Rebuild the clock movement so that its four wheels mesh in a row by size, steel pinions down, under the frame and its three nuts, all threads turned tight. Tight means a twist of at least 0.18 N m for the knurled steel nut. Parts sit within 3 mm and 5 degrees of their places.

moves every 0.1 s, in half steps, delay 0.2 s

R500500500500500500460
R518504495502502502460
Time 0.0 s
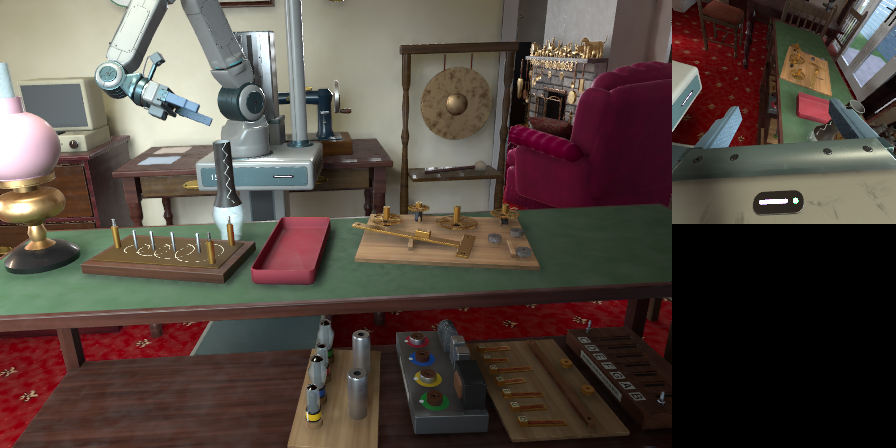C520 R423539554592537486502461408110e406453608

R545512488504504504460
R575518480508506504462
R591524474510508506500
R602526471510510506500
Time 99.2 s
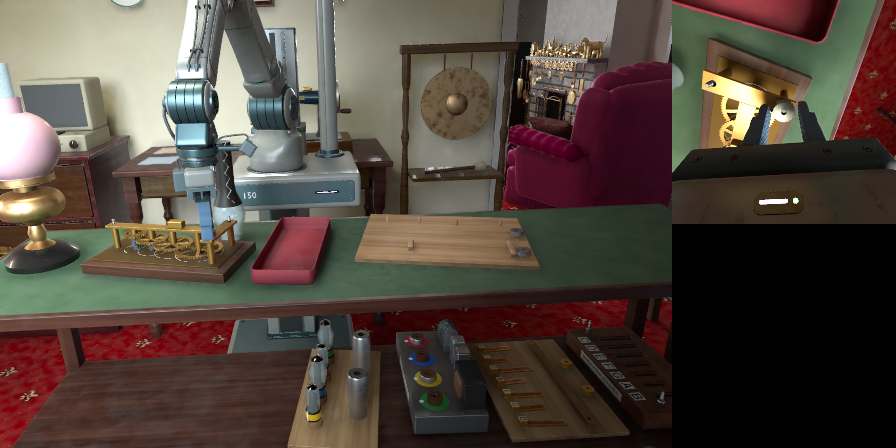C520 R443581461500600500541500409034e445467529

R498500500500390500500
R500500500500390498500
R502500500500390498500
R500500500500392500500
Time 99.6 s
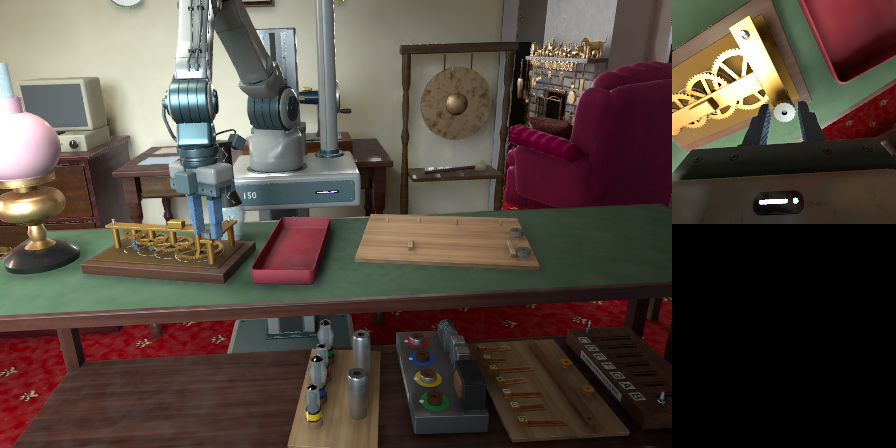C520 R443580461500600500593500463034e438468530

R500500500500392500500
R500500500500392500500
R498500500500390500500e457516503
R500500500500390500500
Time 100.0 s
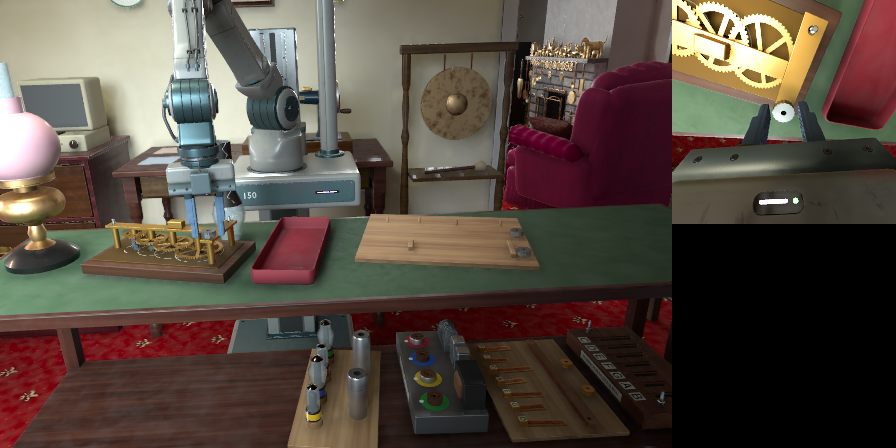C520 R443581461500600500593500538034e431470530

R500500500500390498500
R500500500500392498500
R500500500500398500500
R500500500500426500500
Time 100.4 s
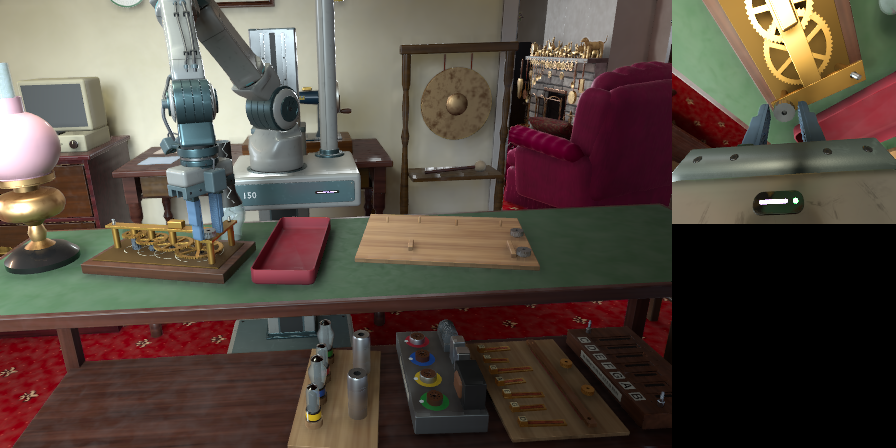C520 R443580461500600500540500592034e423473531

R502500500500458500466
R500500500500482500500
R500500500500500500500
R500500500500540500500
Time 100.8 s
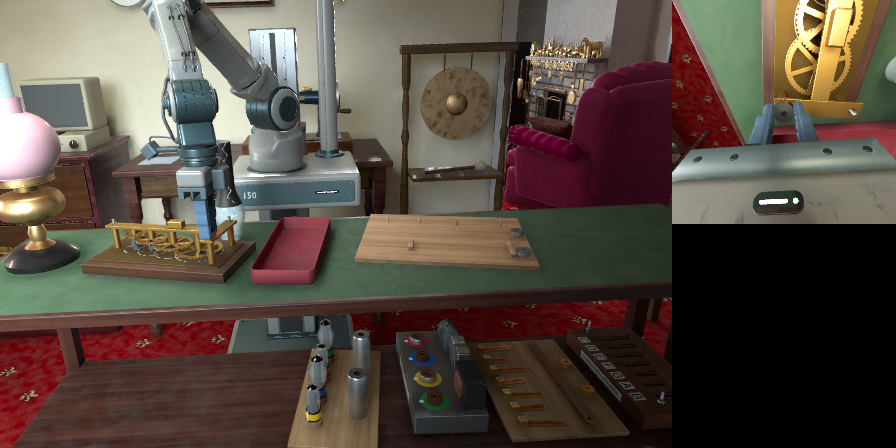C520 R443581461500600500504500600023e419475531

R500500500500582500500e525488498
R500500500500604500500
R500500500500608500500
R500502500500608502500
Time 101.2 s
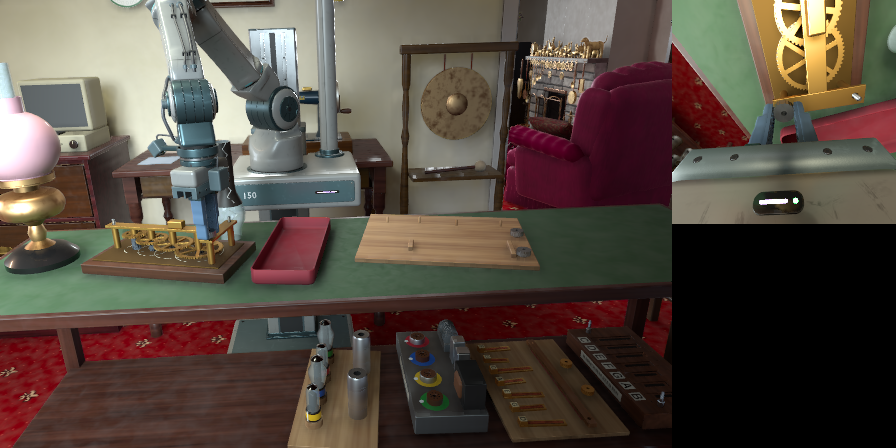C520 R443581461500600500548500588023e424473531

R500502500500608502500
R500502500500606502500e533488496
R500502500502606502500
R500502500502608500500
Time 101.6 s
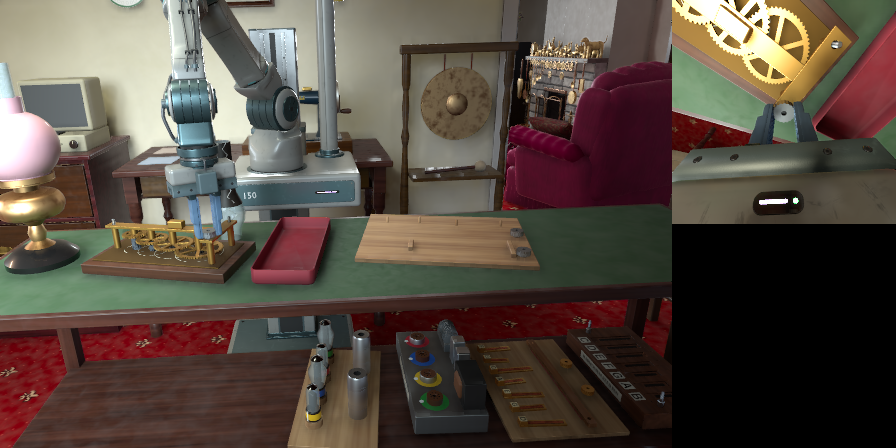C520 R443581461500600500595500531023e431470531

R500502500500608502500
R500502500500608502500
R500502500500606502500
R500502500502606500500
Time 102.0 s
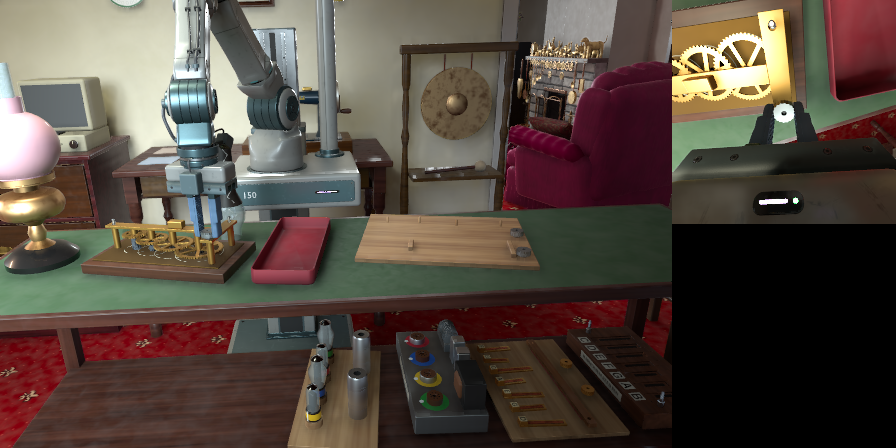C520 R443581461500600500591500458023e439468530

R500502500502608500500e529498495
R500502500502608502500
R500502502502608502500
R500502502502606502500
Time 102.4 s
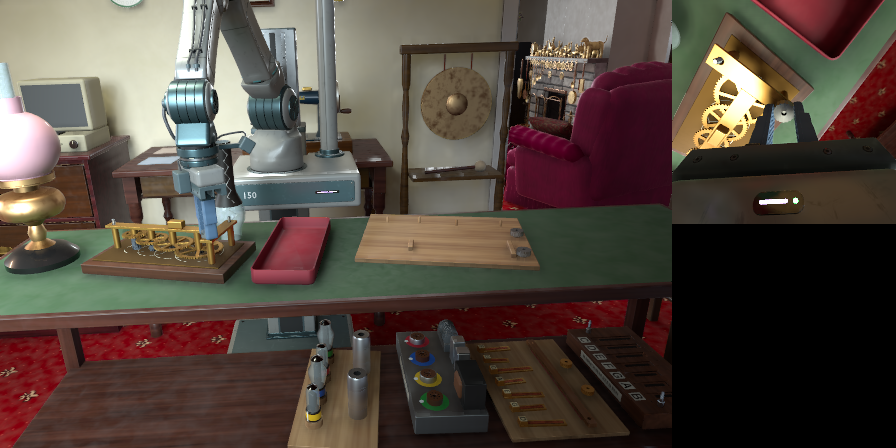C520 R443581461500600500537500407023e445467529

R500502502500606500500
R500502502500608500500
R500502502502602502500e527502495
R500502502502574502500
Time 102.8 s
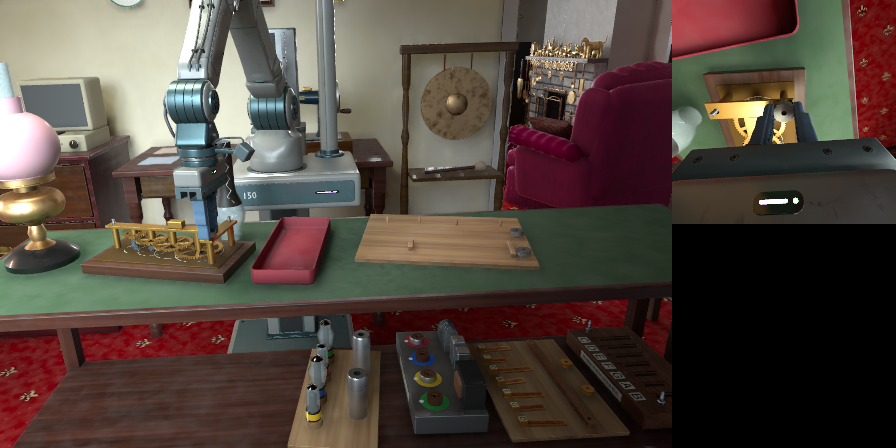C520 R443581461501600500464500407023e453466528

R500502502500542500500
R500502502500518500500
hold
hold
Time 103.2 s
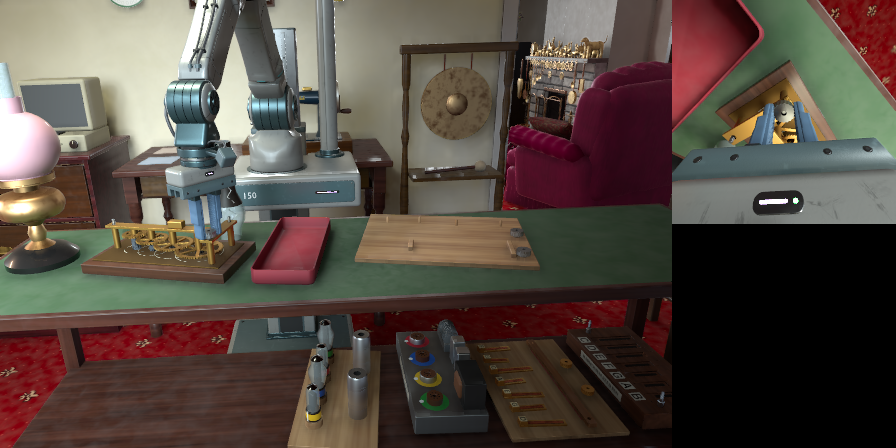C520 R443581461500600500434500425023e455466528

R500502502502518500500
R500502502500530500500
R500502502500526500500
hold
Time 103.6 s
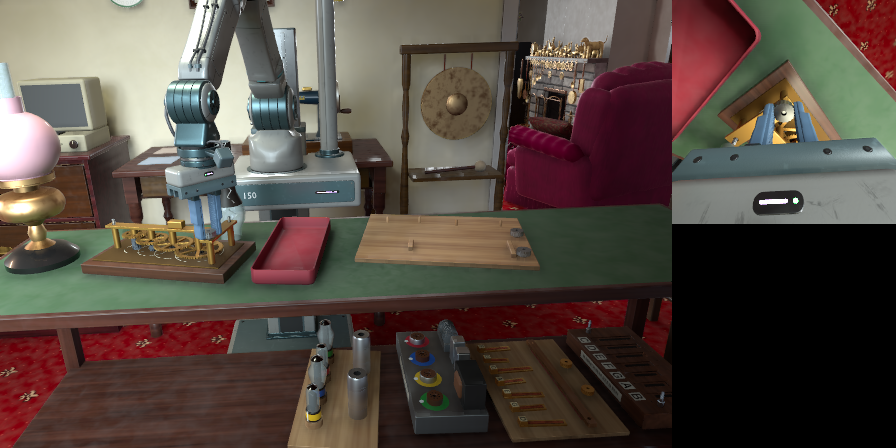C520 R443581461500600500427500432023e456466528

hold
R500502502502504500513
hold
hold
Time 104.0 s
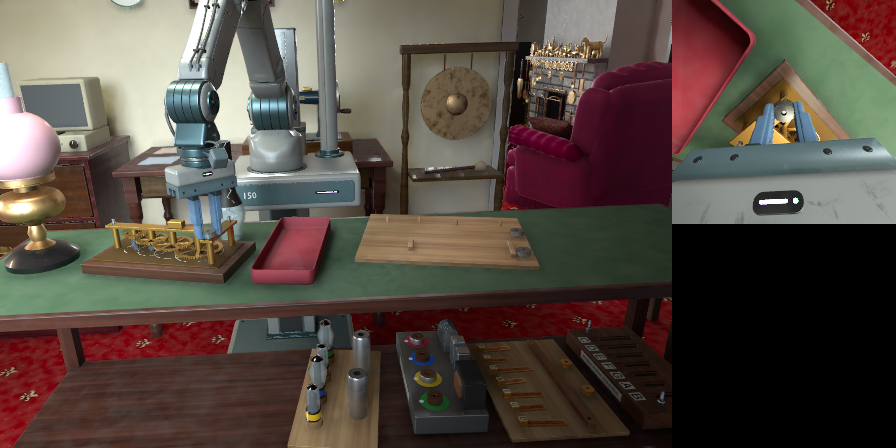C520 R443581461500600500424500435031e456467528

hold
hold
hold
R502470498
R510444500500500500504
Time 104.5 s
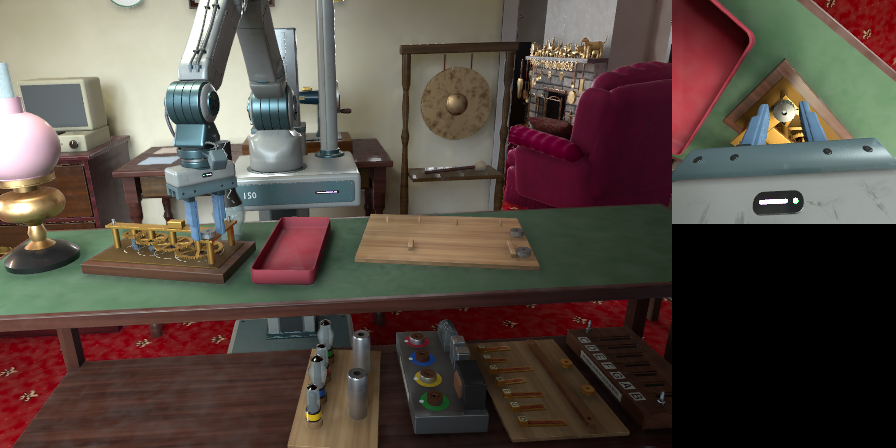C520 R443581461500600500423500436036e456467527

R540444501498496500500
R576472505500492500500
R605494506500488500500
R611504505500486500500
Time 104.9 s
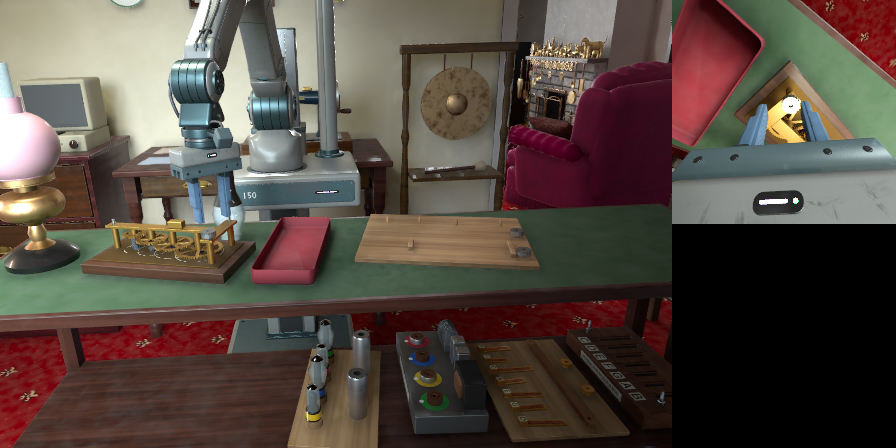C520 R451572462501600500425500434040e460463532

R611508505500486500500
R611510505500486500500
R613508506500486500500
R613508506500486500500
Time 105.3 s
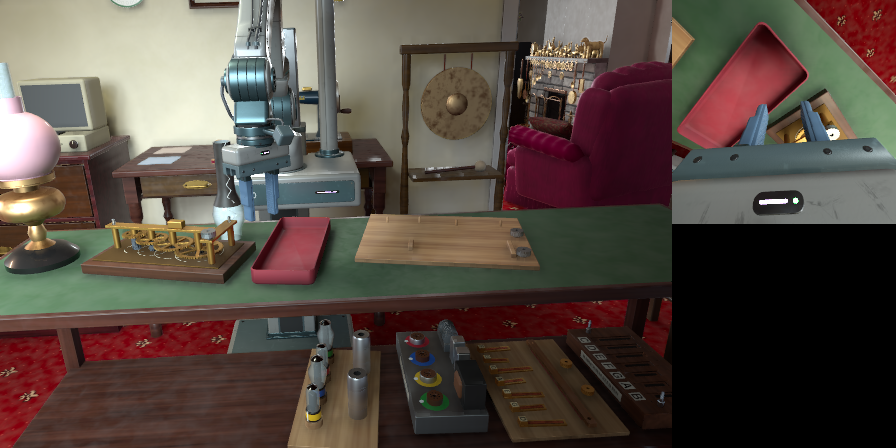C520 R473573463500600500431500427040e469463533

R613508506500488500500e540512495
R613508506500488500500
R610508507500486500500
R613508506500486500500
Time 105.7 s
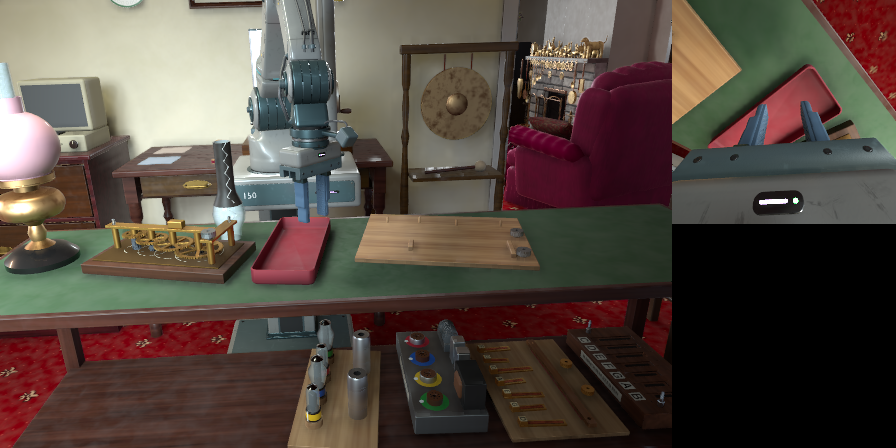C520 R496575464500600500438500421040e478465532

R613510506500486500500
R611508505500488500500
R611508505500488498500
R611508505500486498500
